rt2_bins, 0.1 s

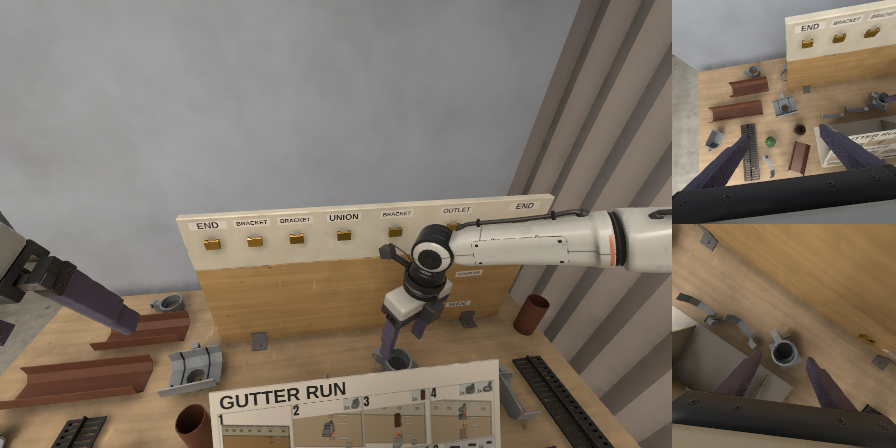R 491 -188 134, 4 6 -100, 45 -89 -4, 81. L 388 279 392, 35 0 -94, 0 -100 0, 128. Base. Camera 159 -10 659, 83 -9 -54, -11 -99 0

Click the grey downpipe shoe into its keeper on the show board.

0 127 127 129 129 125 158 93 128 128 128 128 128 128 0 128 128 128
